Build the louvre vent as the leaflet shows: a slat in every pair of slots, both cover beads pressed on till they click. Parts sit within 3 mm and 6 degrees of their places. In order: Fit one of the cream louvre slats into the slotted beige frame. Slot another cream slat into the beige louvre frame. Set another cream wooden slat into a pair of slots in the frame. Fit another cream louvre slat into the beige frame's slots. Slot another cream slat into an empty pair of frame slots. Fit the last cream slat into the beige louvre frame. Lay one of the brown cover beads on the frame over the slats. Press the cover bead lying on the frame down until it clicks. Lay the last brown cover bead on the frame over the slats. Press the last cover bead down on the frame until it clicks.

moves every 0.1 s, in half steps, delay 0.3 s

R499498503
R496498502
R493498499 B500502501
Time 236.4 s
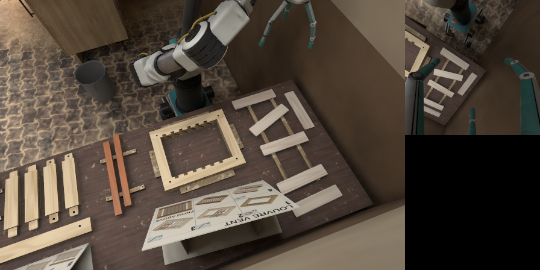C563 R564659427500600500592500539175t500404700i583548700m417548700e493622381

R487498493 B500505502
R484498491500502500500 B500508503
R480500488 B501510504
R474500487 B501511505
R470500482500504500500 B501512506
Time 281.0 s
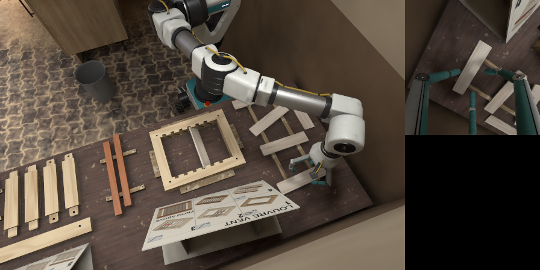C563 R580713317500600500461500592070t500459700i535521700m464521700e503638370

hold
hold
hold
R498498505
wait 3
R500512504
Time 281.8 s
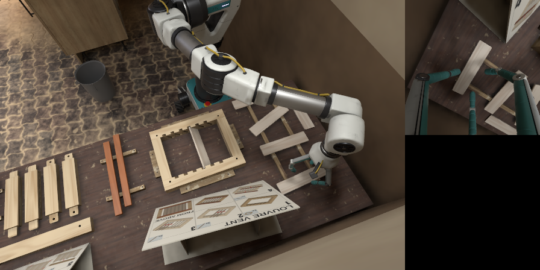C563 R580713317500600500461500592070t500459700i536521700m464521699e503638370

R498526505
R499550507
R499562507
R501560506
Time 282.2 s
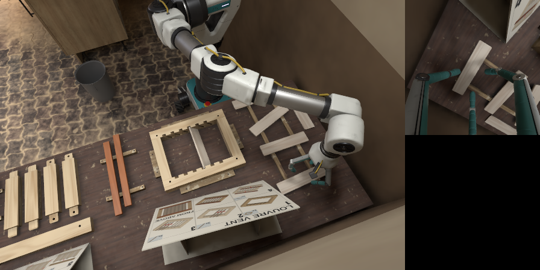C563 R580714317500600500461500592070t500459700i536521700m464521699e502638369

R500550504
R499534503
R499522503
hold
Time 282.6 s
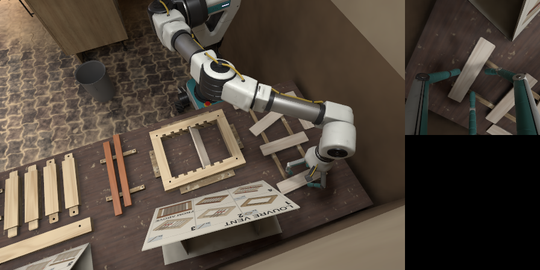C563 R580724318500600500461500592070t500459700i536521700m464521699e502643368

hold
R500498504
hold
hold
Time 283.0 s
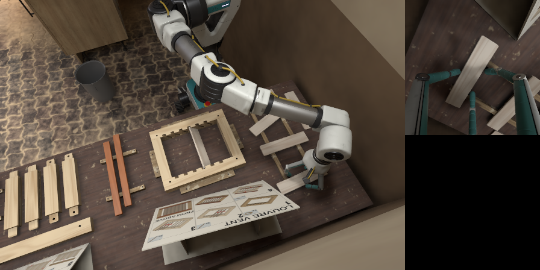C563 R580728318500600500461500592070t500459700i536521700m464521699e502646368

hold
Rt500505500i496497500m504498500
hold
Rt500505500i496497500m504498500
Rt500502500
Rt500504499i496498499m504497499
Rt500505499i495497499
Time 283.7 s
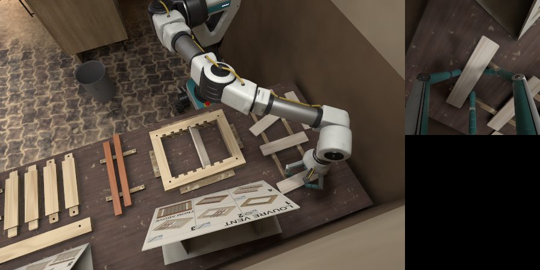C563 R580728318500600500461500592064t500462700i533519700m467519700e502646368

R499492503e511498508
R499484503i498496500m502497500e511492508
R498464505
R498440508
R487426518497508499500
R471426539494522501500
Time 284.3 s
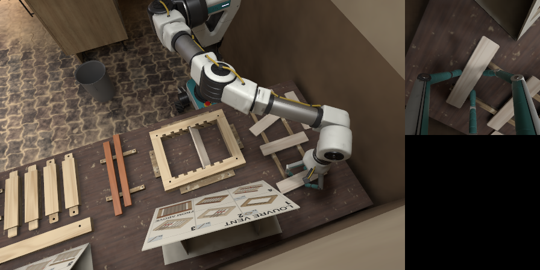C563 R580727318500600500461500592059t500463699i530519699m469519699e502645368

R451442564489538501500e406430470
R433464585487550501500e392426470
R421482601484560500500e390426479
R410492614482568501500e400432489
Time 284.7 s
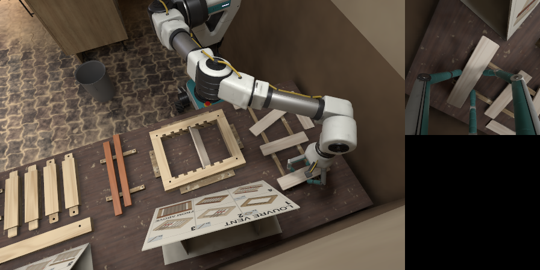C563 R578717320500600498465501594059t500463699i530518700m469519699e497638366

R405496621482574501500i499496499m501496499e415434499
R399494620480576502500e426436507
R393494609481576503500
R383492578483574507500e448450513
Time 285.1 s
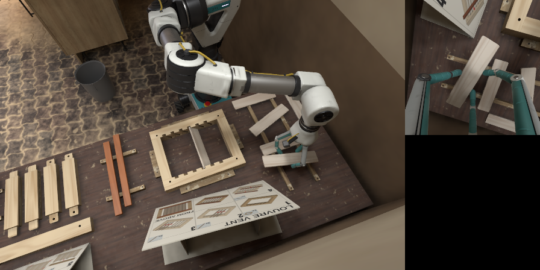C563 R566713334498599489496511599059t500463699i530518700m469519699e478625362

R371490548485572510500e446454514
R359488518487572514500e436460512
R353488503488572516500e431468511
R350486494488570516500e428476510
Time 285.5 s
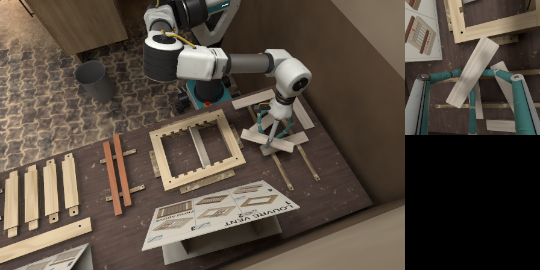C563 R547712352491597480538523590059t500463699i530518699m469518699e466614364

R352486493486568517500e429478512
R355488491488566516500
R363490491488560516500
R381498488492546511500
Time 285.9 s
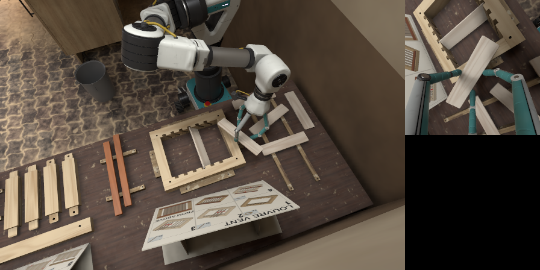C563 R522710354475595479569532565059t500463699i530518699m469518699e454607366

R405504486495528507500e439506506
R434508488498514505500
R458508491
R480504497
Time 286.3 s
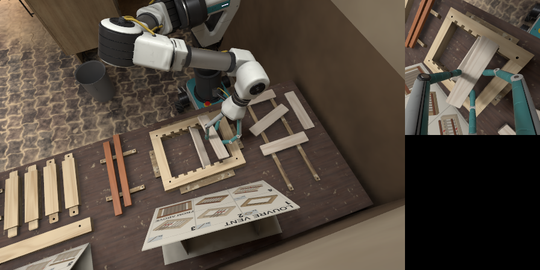C563 R497708352461591485584542535059t500463699i530518699m469518699e441605368

R493502499498500501500
hold
hold
hold
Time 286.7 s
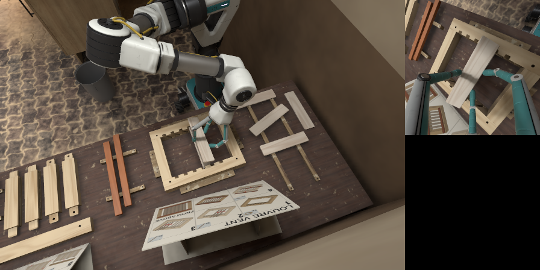C563 R488710350459590487585544529059t500463699i530518699m469518699e435606369

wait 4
R503496501
hold
hold
hold
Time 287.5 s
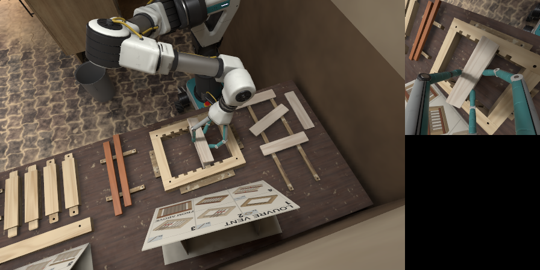C563 R488710350458590486585544529059t500463699i530518699m469518699e435606369

R501504502498500505500
R501510502496500514500
R503522501491500525500
R503530501487500535500
R503536501486500540500
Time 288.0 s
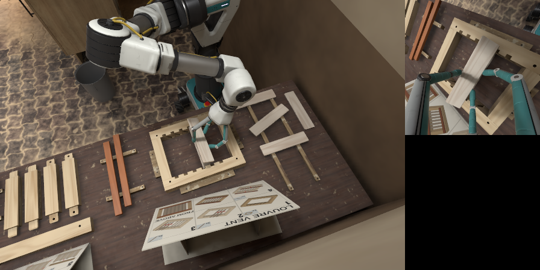C563 R488710350458590486585544529059t500463699i530518699m469518699e435606369

R504538503486500537500
R506536503489500529500
R508532507
R513528507496500509500e545518495
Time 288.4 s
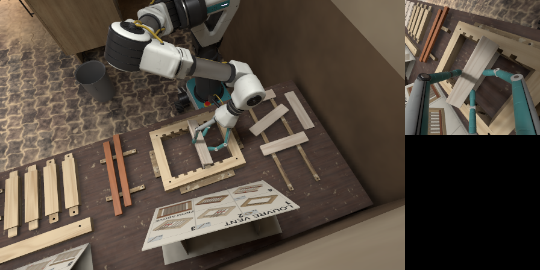C563 R487714349443580481576560526059t500463699i530518699m469518699e450608366

R516524509e537518496
R521524509
R524522510
R521518509
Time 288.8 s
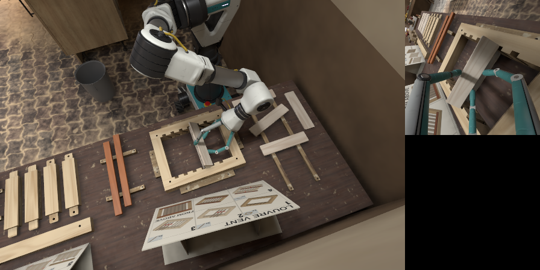C563 R487720349433571478567570523059t500463699i530518699m469518699e463612365

R518514508
hold
hold
hold
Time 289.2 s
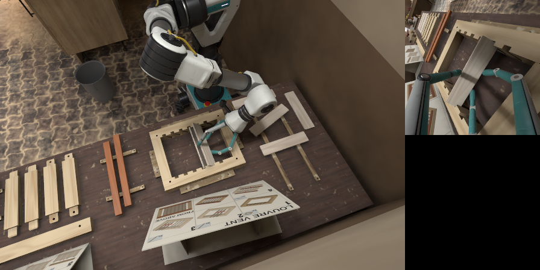C563 R491724350433570477566571523059t500462699i531517699m469518699e468615364

hold
Rt500502500i500499500m500498500
Rt500499500i500499500m501500500
Ri501500500m499501500
Rt500499500i502501500m498501500
Rt500498500i503501500m497501500
Ri502501500
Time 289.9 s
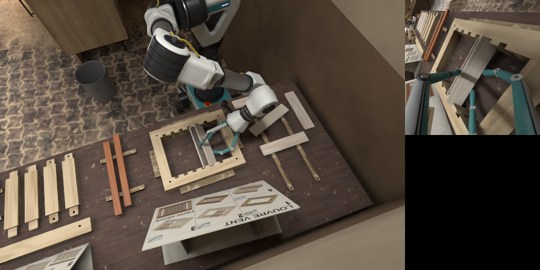C563 R492725351433570477567571523061t500461700i531518699m470519699e469616364

Rt500499500
hold
R502496504
R505492504
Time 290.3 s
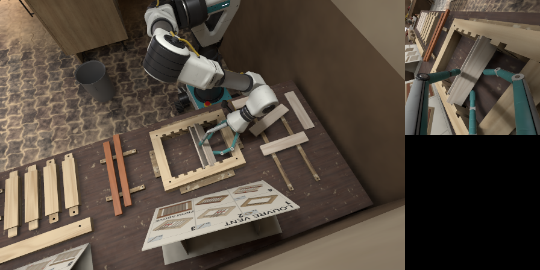C563 R492725351433570477567571523066t500459700i533519699m467520699e469616364

R510488506
R517482506
R521472509i501501500m499500500
R522460511
R519444510502500495500i502501500
R513430507503500489500e464460513
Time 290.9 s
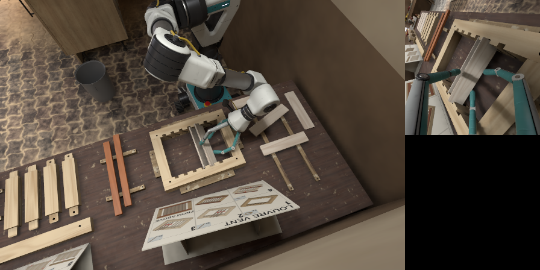C563 R493724351433570477567571523066t500459700i533519699m467520699e470615364

R504424503509500475500m499500500e418452513
R491430500514500460500
R482440496519500444500
R473448492523500435500
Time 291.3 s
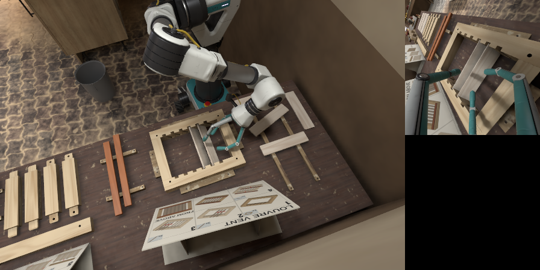C563 R497716352435572478568569523067t500459700i535520699m466520699e469610366

R472450490524500432500m499501501
R470454491524500432500e291546535
R476460493521500438500
R482470496517500452500
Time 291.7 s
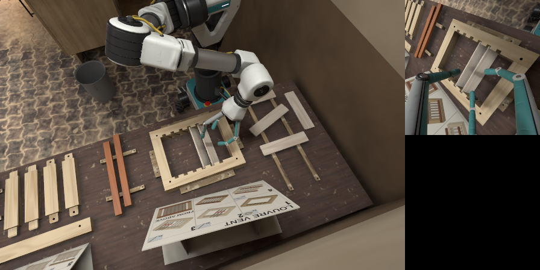C563 R496707352458589485585545529068t500459700i535520699m466520699e442605368

R490480499510500469500
R497490499506500485500
R501494502
hold
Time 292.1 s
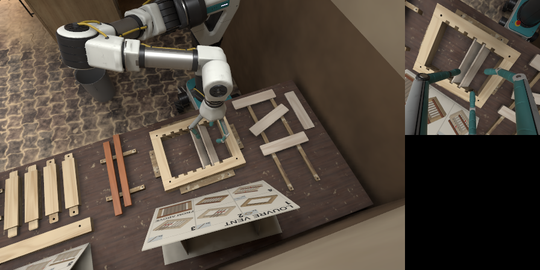C563 R494701351493600497594507532069t500459700i535520699m464521700e411613375

hold
hold
hold
hold
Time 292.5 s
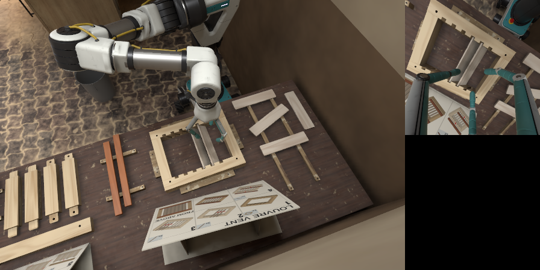C563 R494700351500600500595500533069t500459700i535520699m464521700e406616376

B496501497
B484503490
B468506480
B457508473
B456509472
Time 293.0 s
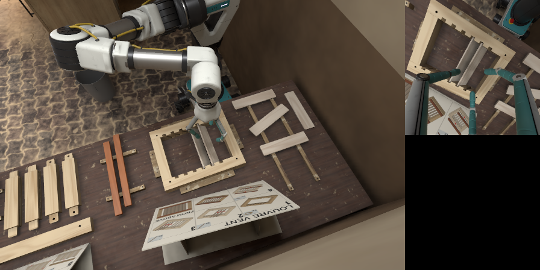C563 R493700351500600500595500532069t500459700i535520699m464521700e406615377

B464508477
B479504487
hold
hold
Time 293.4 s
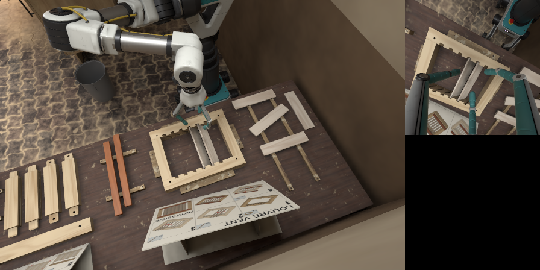C563 R480699367500600500597500526069t500459700i535520699m464521700e395615397

hold
hold
hold
hold
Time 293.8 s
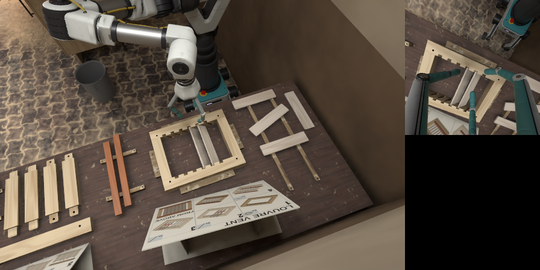C563 R477700372500600500597500524069t500459700i535520699m464521700e392616405

R516500512500490500500t500499500i501501500
R535502522500476500500
R564508538500456500500
R587512550500440500500e563488465
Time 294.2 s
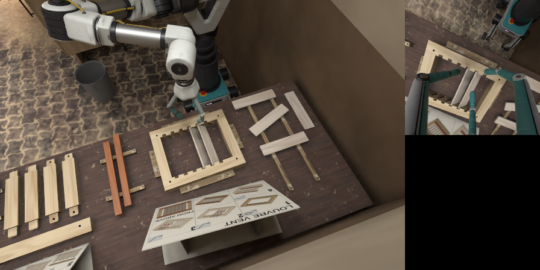C563 R477700372500600500597500524069t500459700i535520699m464521700e392616405

R602514560500428500500e579484461
R608514564500424500500e588484461
R611514564500422500500e591494459
R611516564499422498500e595498461
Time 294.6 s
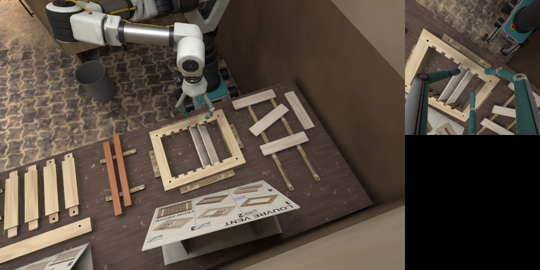C563 R485701377499600500590500543070t500459700i536521699m464521700e398614401

R611516564501422497500e601502465
R612516566501422497500e603504468
R612516566502422499500e609512470
R613516563501420497500e614514476
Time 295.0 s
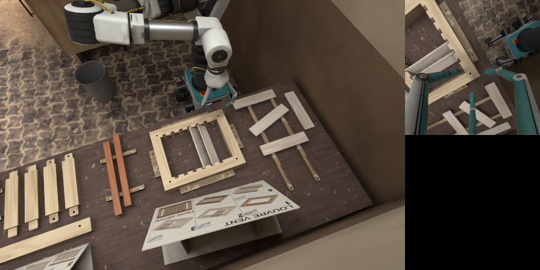C563 R503704387499600500562501578070t500459700i536521699m464521700e415611394

R611516564501420497500
R608516564501422497500
R599516560499430498500
R585520551500440500500e590522494
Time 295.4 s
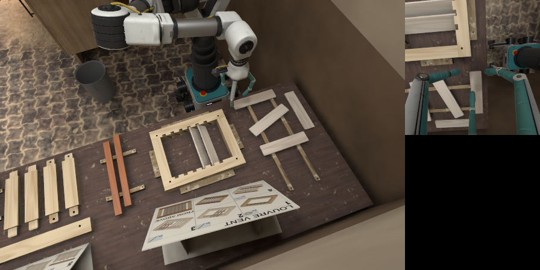C563 R522707397499600500521500598070t500459700i536521699m464521700e435612389

R561520535500460500500
R535518522499476498500
hold
hold
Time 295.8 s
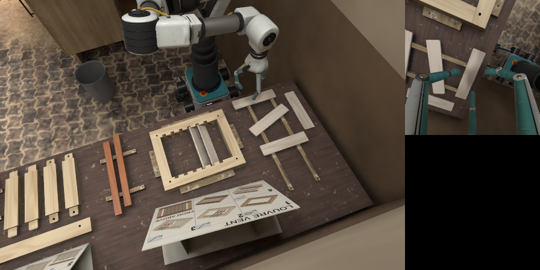C563 R539710407500600500478500598070t500459700i536521699m464521700e453615387

R501500502
hold
hold
hold
